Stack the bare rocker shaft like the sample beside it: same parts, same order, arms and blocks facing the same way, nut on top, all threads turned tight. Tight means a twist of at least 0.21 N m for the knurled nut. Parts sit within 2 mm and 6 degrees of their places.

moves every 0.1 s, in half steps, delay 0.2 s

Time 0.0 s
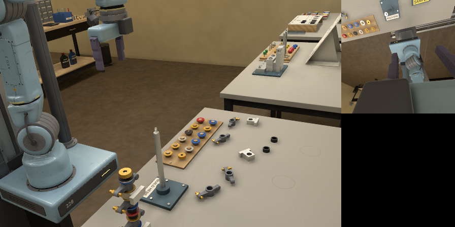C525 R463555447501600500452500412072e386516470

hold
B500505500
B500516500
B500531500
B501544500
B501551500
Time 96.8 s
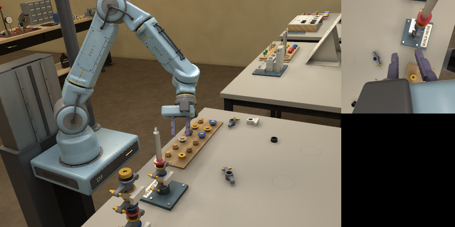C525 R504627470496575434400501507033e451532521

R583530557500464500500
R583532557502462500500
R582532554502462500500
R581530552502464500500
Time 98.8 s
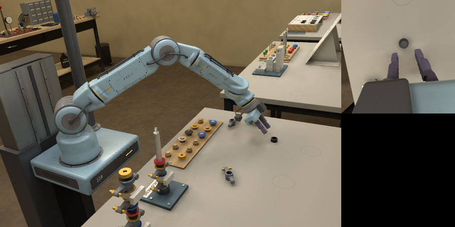C525 R583656525557576469452501412033e487572529

R513520493
R525536485
R529538482
R523530486
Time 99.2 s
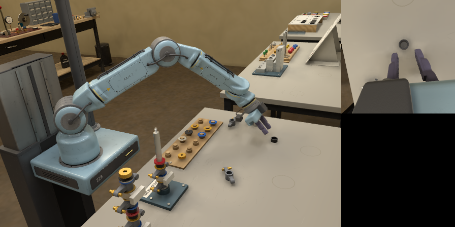C525 R585657525557576469452501412033e489574528

R514520490
R506510492
hold
R500500500
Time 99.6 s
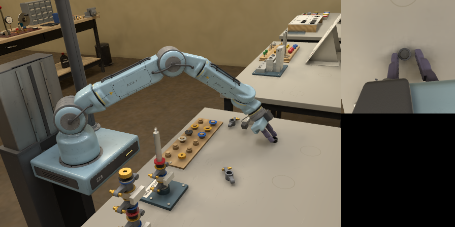C525 R590664522557576469452501412033e492582526

R500500500500500500483
hold
hold
hold
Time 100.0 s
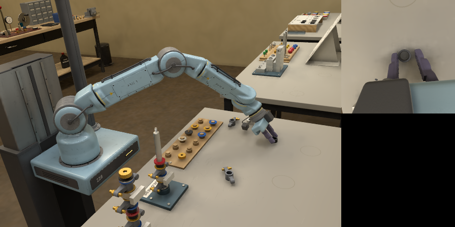C525 R590665521557576469452501412032e493583526

hold
hold
R500484500
R497466497
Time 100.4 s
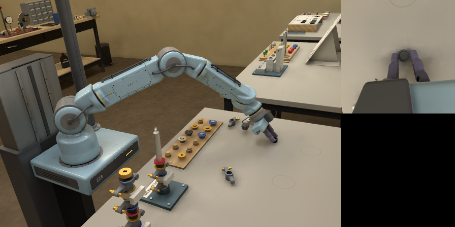C525 R590665521557576469452501412025e493583526

R481448488500506500500
R463438476500512500500
R443436463498516500500
R430444452500520502500
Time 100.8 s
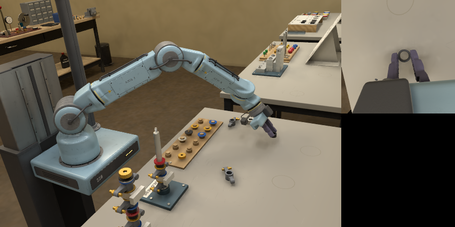C525 R587656519557576467449501414025e490577525

R423450447500522502500e454424491
R423454447500522500500e452432491
R421456448498524500500
R418456446499524502500
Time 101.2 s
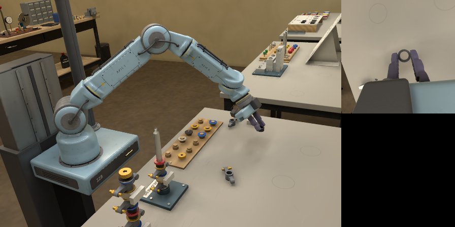C525 R572644509551576460437501422025e481560525

R418454444500524502500
R420454444500526500500
R421456448500526500500
R420456446500526502500
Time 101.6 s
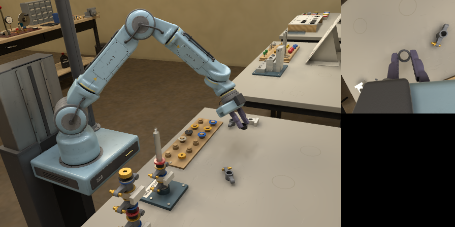C525 R554634497543576452424501435025e470547523

R420456444500526502500
R422458445498526500500
R420456444498526500500
R422456443500526500500
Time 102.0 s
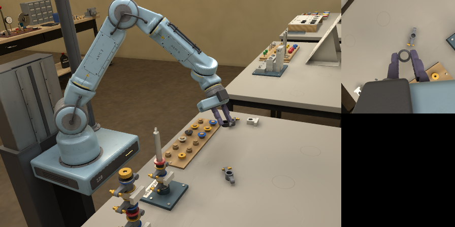C525 R536625485533576444413501451025e458536520

R422456443500526500500
R420456444500526500500
R420456446500526502500
R422456445500524502500
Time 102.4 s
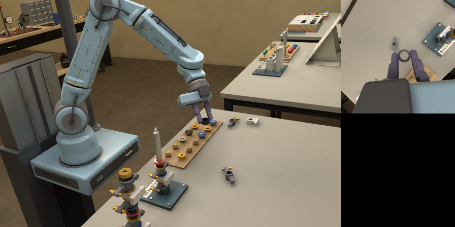C525 R519615473522576439405502468025e446528516

R422458443498522500500
R420460444498522500500
R418468444500522500500
R420478444500518500500
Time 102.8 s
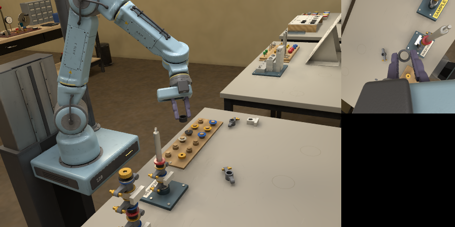C525 R501606461511576436401501485025e433522510

R433492455500514502500
R453504469500508502500
R475506484
hold
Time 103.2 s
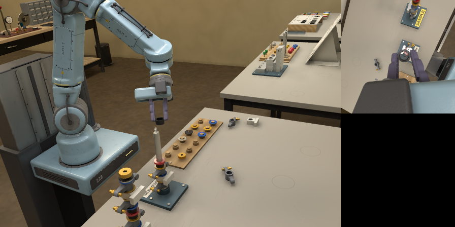C525 R486603451503577436400501497025e421518505

hold
hold
R500514498
R500526498
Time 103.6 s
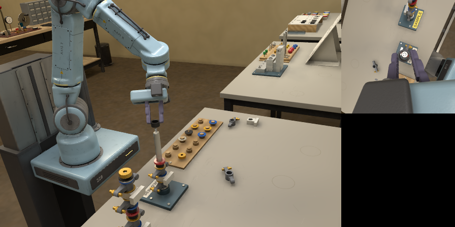C525 R484604449502577436400501498025e420518504

R500526500
R500518500
R500514500
R500512500
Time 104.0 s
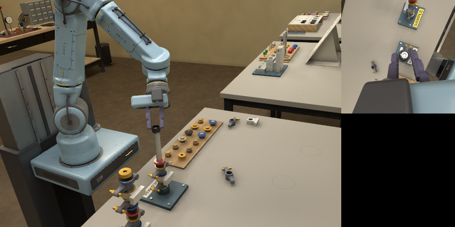C525 R484608449502577436400501498025e423519505

R500508502
hold
hold
R500512500
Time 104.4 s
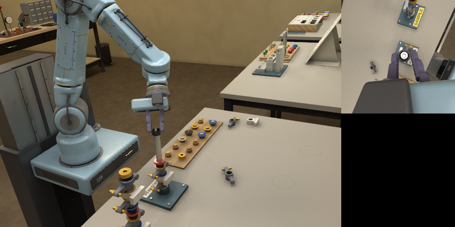C525 R484610449502577436400501498025e425519505

R500528500
R500546500
R500560500
R500564500
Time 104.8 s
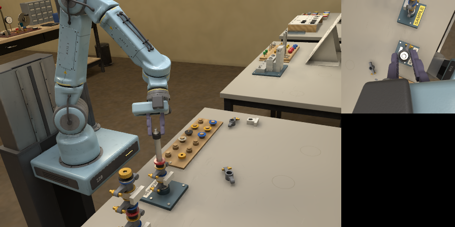C525 R484614449502577436400501498025e427520506

R500564502
R500554502
R500542500500500500500
R500526500
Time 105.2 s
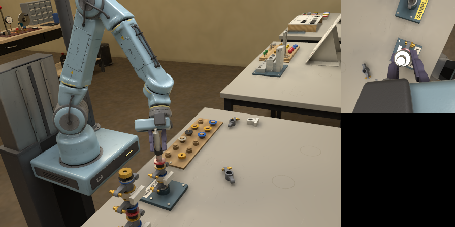C525 R484628449502577436400501498025e439524508

R500510500500502500510
R502502501500500500509
R504500501
R502500501500500500500
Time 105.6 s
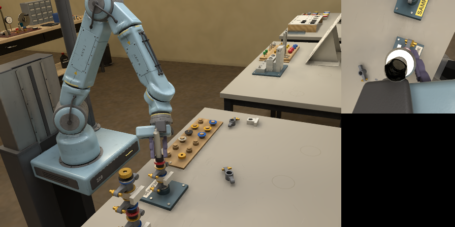C525 R484633449502577436400501498030e445527509

R500500500
hold
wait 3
R501488510
R500476523
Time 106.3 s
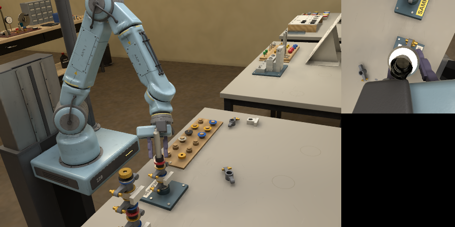C525 R484633449502577436400501498034e446527509

R502464539
R505460552500498500509
R516478570500494500500
R525500584500488500500
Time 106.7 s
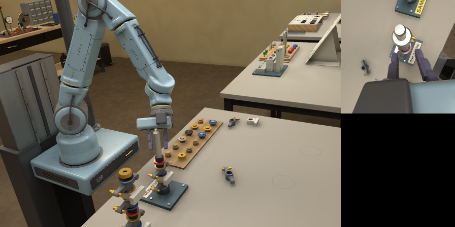C525 R485627455502577436400501498034e440525510

R533518591498486500500
R533526591498486500500
R535530588500484500500
R535532590500482500500
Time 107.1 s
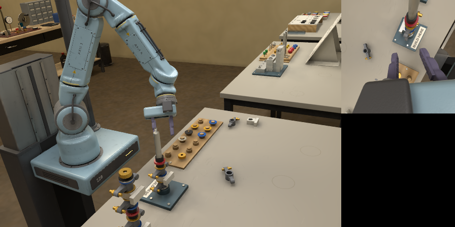C525 R490628474508576436401501489043e437524515

R536532592500482498500
R537530590498482499500
R537532590498482500500
R538534592500480500500
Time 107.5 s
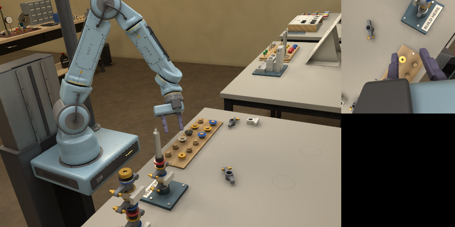C525 R498634494516575436403501477043e443528525

R537532588500482500500
R537530588500482500500
R535530590500482500500
R533530591500482498500
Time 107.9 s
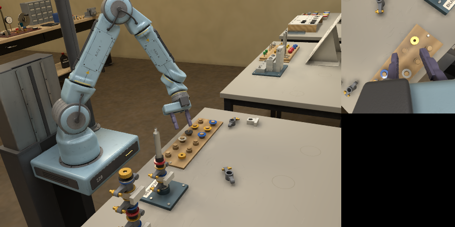C525 R506641513525575438407501464043e449535536

R535532588500484498500
R535536582500486500500
R532536562500490500500
R525532535500492500500
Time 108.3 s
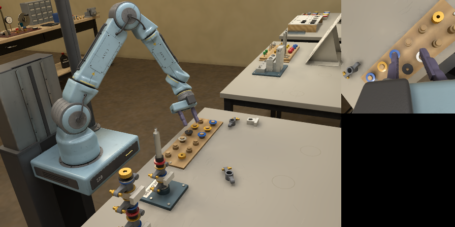C525 R514648533533574442412501452043e453542546

R514520515
R505506505
hold
hold
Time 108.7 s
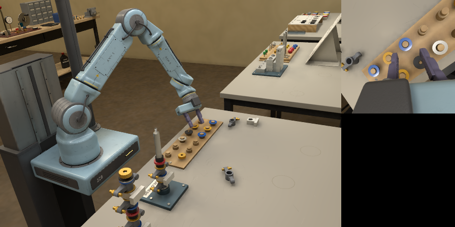C525 R519654540535574443414501448043e458549552

R509518485
R517534471
R519538468
R513530476
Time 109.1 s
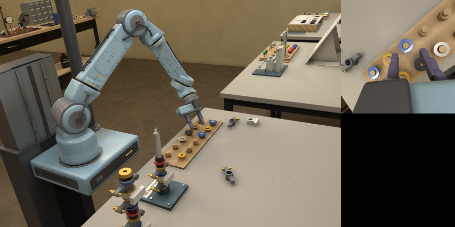C525 R520656538535574443415501448043e459550552

R507518486
R502508491
R499502496
hold
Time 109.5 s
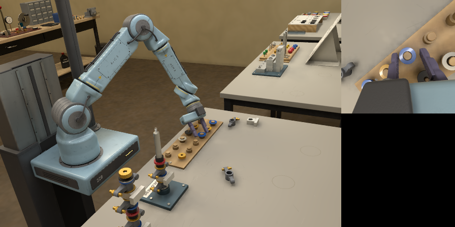C525 R522662534535574443415501448043e463554552

hold
R498500500500500500483
hold
R500500500
hold
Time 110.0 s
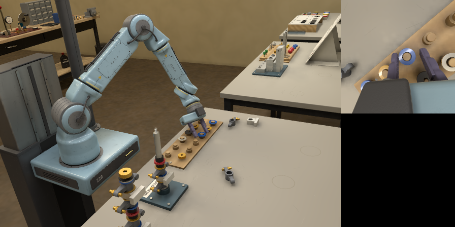C525 R522662533535574443415501448041e463555552

hold
hold
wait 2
R500484500
R497464497
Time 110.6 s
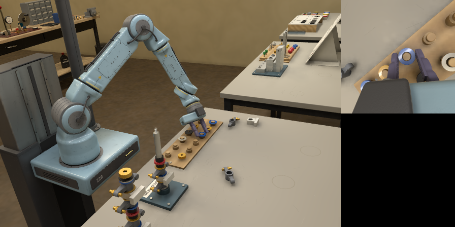C525 R522662533535574443415501448034e463555552

R489444480500504500500
R482434461500508500500
R472434439500512500500
R464440423500516500500
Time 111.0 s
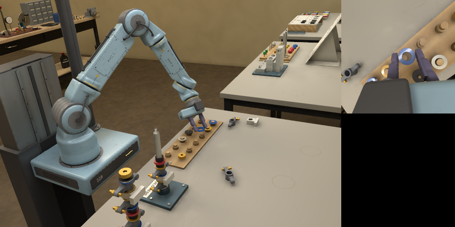C525 R521653530534574443414501450034e460549549

R460444415500520500500
R460446415498522500500
R462448415498522500500
R462446415500524500500
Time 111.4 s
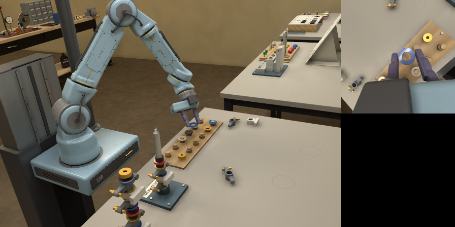C525 R513640514527575439408501461034e452538538

R461444413500524500500
R464446416500524500500
R465446418498524500500
R462444417498524500500
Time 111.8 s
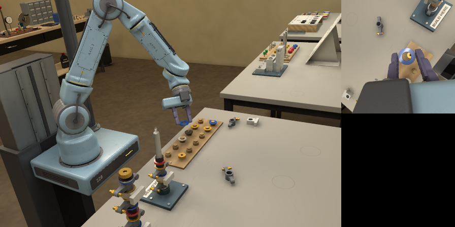C525 R504628495516575435403501477034e444529527

R462446417500524500500
R464446416500524500500
R467444418500522500500
R467446418500520500500
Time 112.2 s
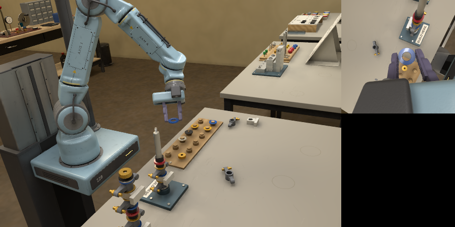C525 R496616476504575434400501496034e436524517

R465452412498520500500
R468464413498518500500
R472486429500512500500
R478502448500506500500
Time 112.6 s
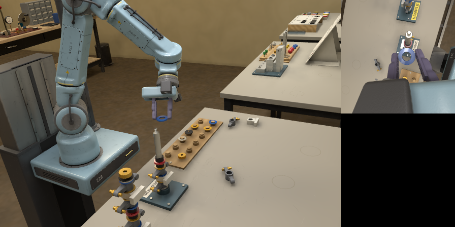C525 R488605457493575434401501511034e428520509

R489506472
hold
hold
R500500500
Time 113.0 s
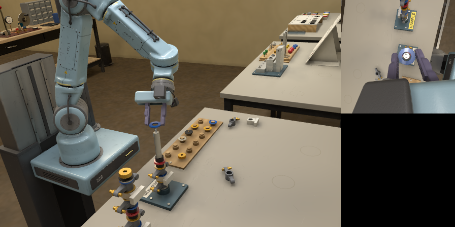C525 R484605448490575434401501515034e427520506

R500502500
R500514500
R502528500
R502526500
R500518500
